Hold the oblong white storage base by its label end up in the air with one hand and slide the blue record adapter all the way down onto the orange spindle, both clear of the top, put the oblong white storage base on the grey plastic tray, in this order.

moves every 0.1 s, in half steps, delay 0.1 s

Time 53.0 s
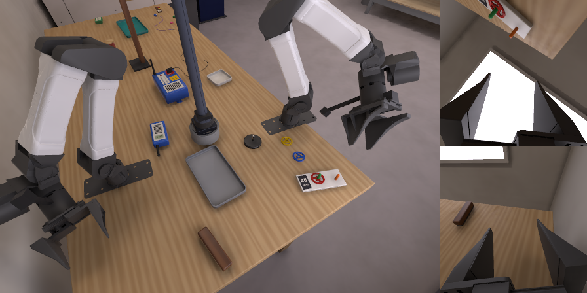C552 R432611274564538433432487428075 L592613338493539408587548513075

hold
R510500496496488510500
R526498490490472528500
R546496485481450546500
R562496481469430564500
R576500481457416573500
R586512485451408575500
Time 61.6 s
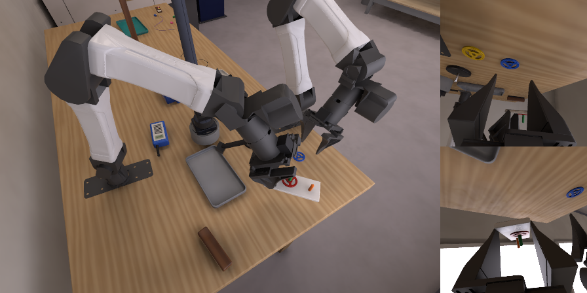C552 R533615318561576479537496593053 L564628348449578463558499419054

L462530490494494512500
L458532488494494514500
L466530486494494512500
L476528486
L486520486
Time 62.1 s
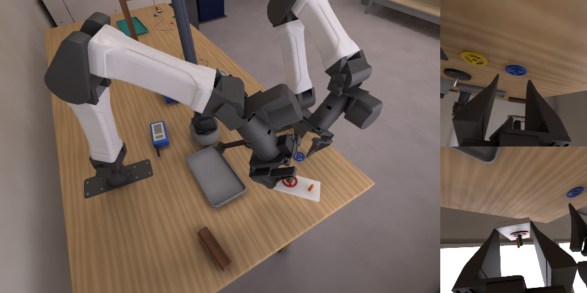C552 R533615318561576479537496593053 L558634348446575463559502419048

L490512488
L494504490496498504500
hold
hold
L492502498
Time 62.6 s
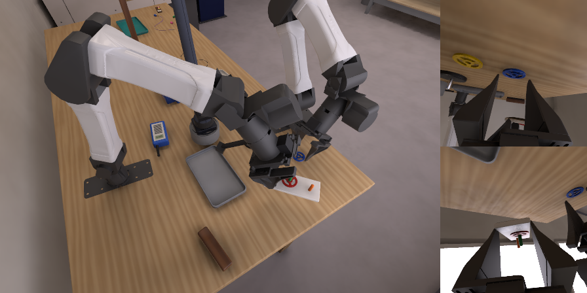C552 R533615318561576479537496593053 L558636347446574460560501420048

hold
L496508500500500502500
L498512502500502500500
L498516504
L496520506
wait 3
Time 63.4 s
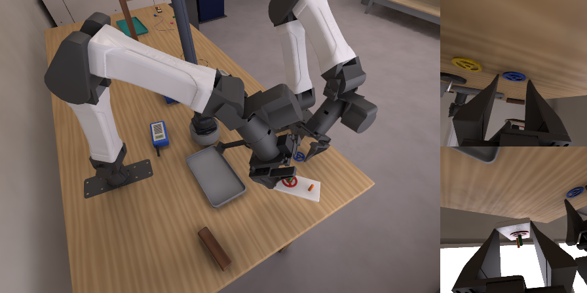C552 R533615318561576479537496593053 L558637347446574461560501420048

L500506502500500500493
L500502502500500500486
hold
L500500502500500500495
hold
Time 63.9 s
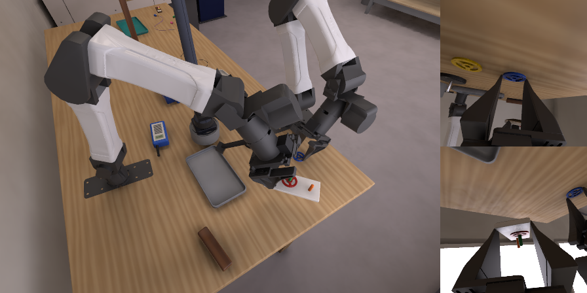C552 R533615318561576479537496593053 L558637347446574460560501420037

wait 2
L500468496502494500500
L502436490504486498500
L500398478504476500500
L498376462502466498500
L493384452504456502500
L487404446508448506500
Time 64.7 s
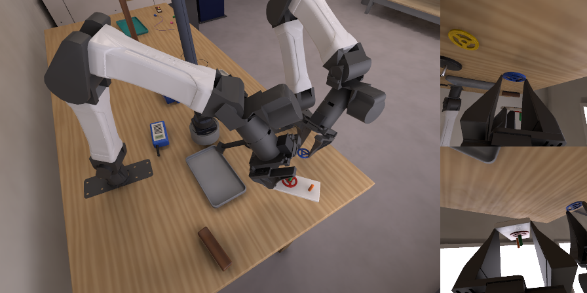C552 R533615318561576479537496593053 L558626343449574455565498424037

L487424440510440508500
L491434432510436508500
L493436424508432506500
L495436416506432506500
L493436406504432504500
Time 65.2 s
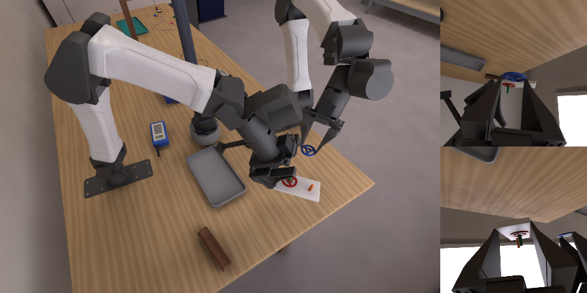C552 R533615318561576479537496593053 L554611334459574447581503442037

L491438396502434504500
L489450388500446502500
L487466386500458502500
L489482398
L491490420
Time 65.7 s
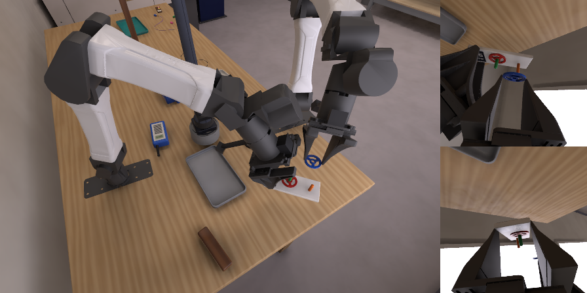C552 R533615318561576479537496593053 L550603317474576440594507467037

L495490446
L496486466
hold
hold
hold
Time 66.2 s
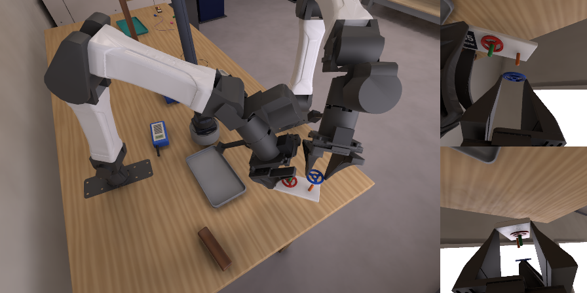C552 R533615318561576479537496593053 L549603309478576439596508474037

hold
L502504490494494500500
L504520494492492500500
L506530494490490502500
L506538498
L504524496490492502500
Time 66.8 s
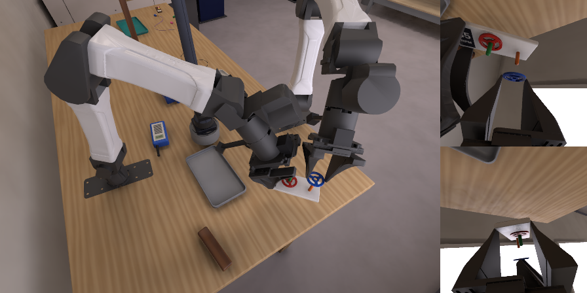C552 R533615318561576479537496593053 L549605308479575438597508476037

L504508486
hold
L502494488
hold
hold
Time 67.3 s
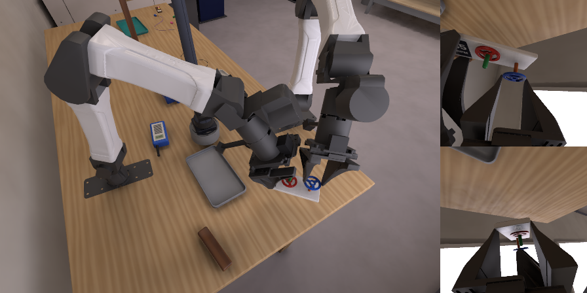C552 R533615318561576479537496593053 L549609308479574436597508478037

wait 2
L502502496498498500500
L500504492498500500500
L500508492500500500500
L500512492502500500500
L500516492504500500500
L500518492
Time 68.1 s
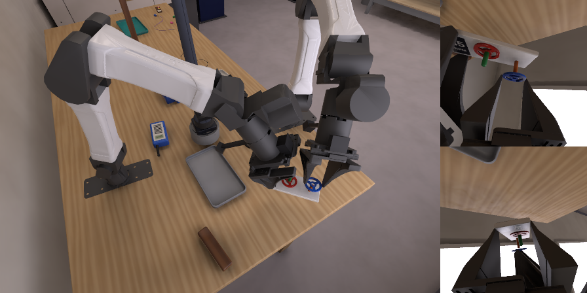C552 R533615318561576479537496593053 L549609307479573435597508478037

hold
hold
R496482494 L500504492500500500500
hold
L500504494
hold
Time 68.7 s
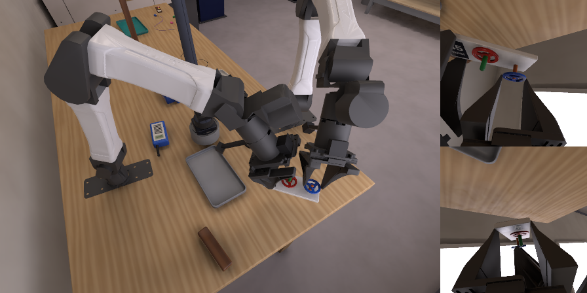C552 R533615318561576479537496593053 L549611307479575437597508479037

L500502494
L500510496502500500500
L500518500506500500500
L500524500510500500500
L500528500512500500500
L500528500
L500524500510500500500
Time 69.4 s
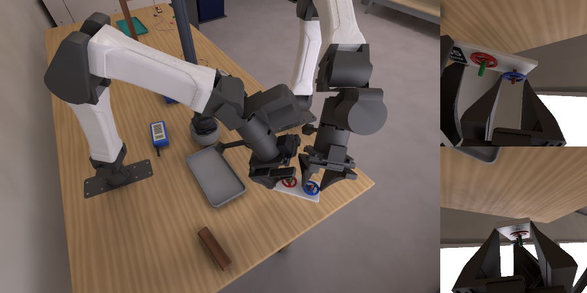C552 R533615318561576479537496593053 L549613307479577439597509479037

L500520500
L500518500506500500500
hold
L500510500504500500500
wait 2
L502508500504500500510
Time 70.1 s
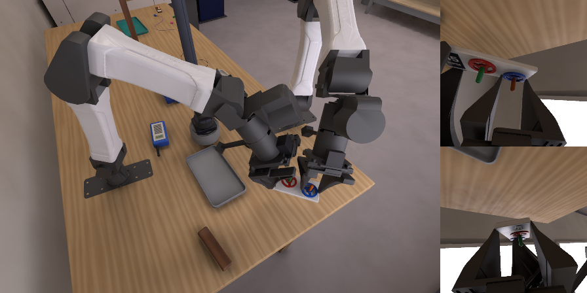C552 R533615318561576479537496593053 L549616307479579442597510479037

hold
hold
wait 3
L504472502500500498500
L510442504496500498500
L526418516496498500500
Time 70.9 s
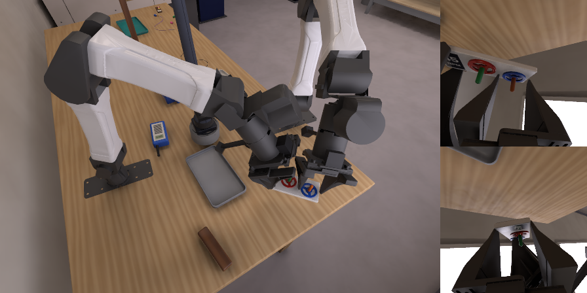C552 R533615318561577479537496593053 L549616307479579442597510479047

R494482496 L546410529494494500500
R480486506498510494500 L569432551498490502500
R460492518500518492500 L579468571504488502500
R426502531500528496500 L575496575510490502500
R403508545500536496500 L561506565510494502500
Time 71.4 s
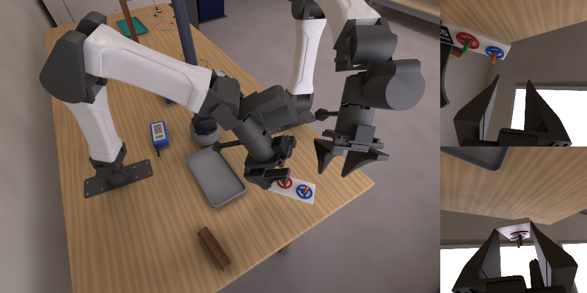C552 R530616319560577478539496592053 L559603311484576438599509485047

R393506553500542494500 L533512550
R391504551500548492500 L512512536
R389504545500552492500
R390508541498554492500
R388516541498550492500
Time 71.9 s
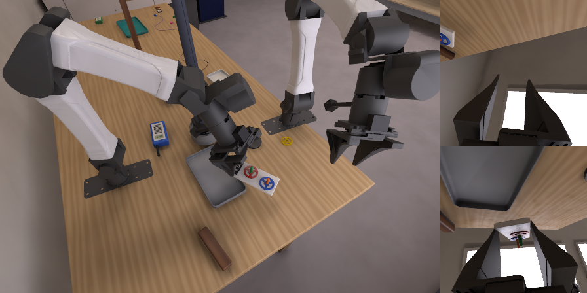C552 R510620332554578468556495583053 L567603317487578439599509490047

R390526541498544494500
R400534535498536494500
R414536529
R434530521
R454520513
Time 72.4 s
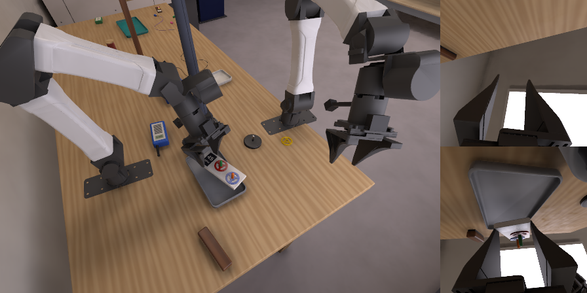C552 R491626342548578460568495573053 L567603318486578440599509489047

R474508504
hold
hold
hold
R500510496498504496500
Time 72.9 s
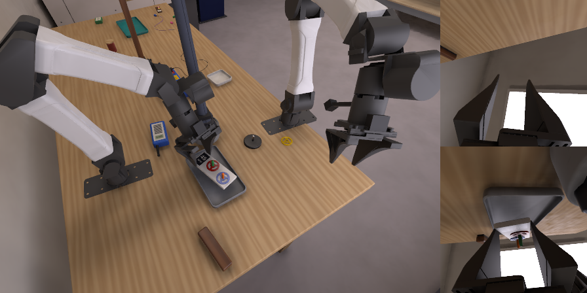C552 R487628344547578458572494569053 L567603318486578440599509489047

R504526500498504496500
R506536504500506494500
R510540506500508494500
R512534504
R512526502
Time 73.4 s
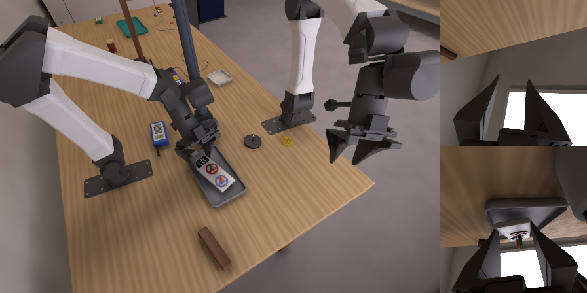C552 R486633344546578458573494568053 L567603318486578440599509489047

R512520500
R510518498
R508514498
hold
hold
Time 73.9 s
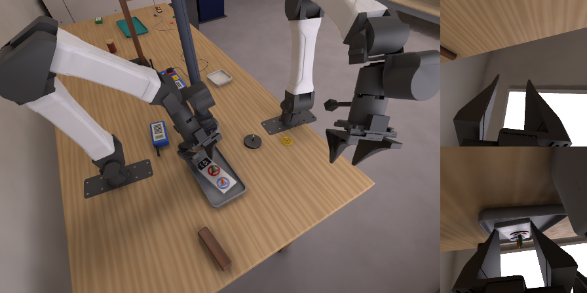C552 R488635345547577457574492567053 L567603318486578440599509489047

hold
R500506498498500498510
R500502500500500500511
R500500500
R498496500
R498472500500500498500
R496444500
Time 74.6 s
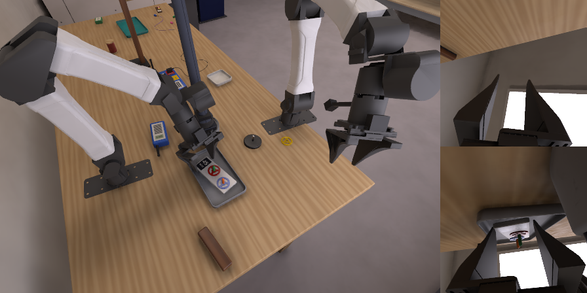C552 R488635345548577457574491567064 L567603318486578440599509489047

R484416502500496498500
R472396504502490498511
R452396497502484500500
R434410487498482506500
R428430481496480512500
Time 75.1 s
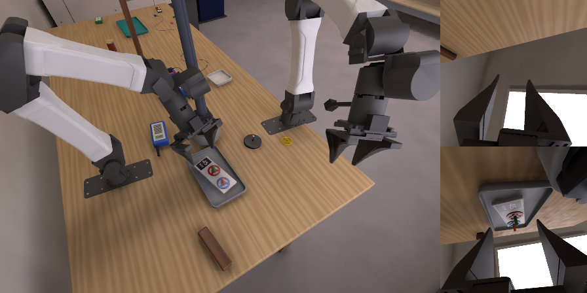C552 R487623346552576460572486568075 L567603318486578440599509489047

R434448483496482514500
R450466489
hold
R480490500498492508500
hold
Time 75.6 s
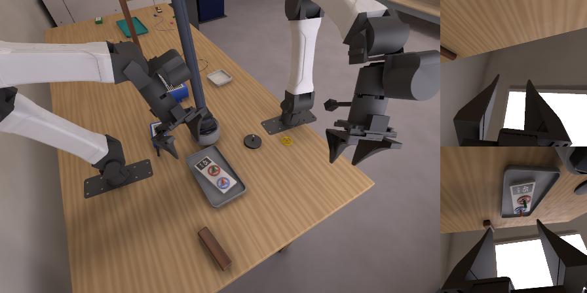C552 R478613342553576463567489573075 L567603318486578440599509489047

hold
hold
hold
hold
hold
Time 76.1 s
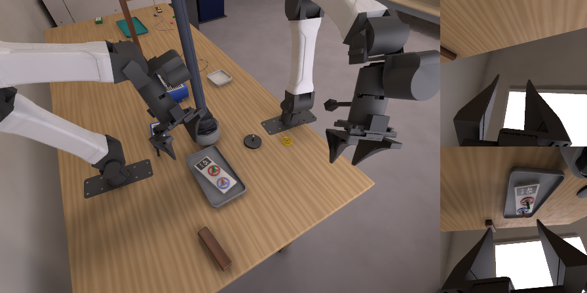C552 R477613342551577462567492574075 L567603318486579440599509489047

hold
hold
hold
hold
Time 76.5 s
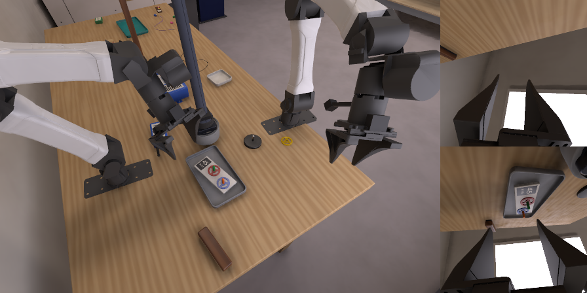C552 R477613342551577462567492574075 L567603318486579440599509489047

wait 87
L496504510
hold
hold
hold
hold
hold
hold
hold
hold
hold
hold
hold
hold
hold
hold
hold
hold
hold
hold
hold
hold
hold
hold
hold
hold
hold
hold
hold
hold
hold
hold
hold
hold
hold
hold
hold
hold
hold
hold
hold
hold
hold
hold
hold
hold
hold
hold
hold
hold
hold
hold
hold
hold
hold
done
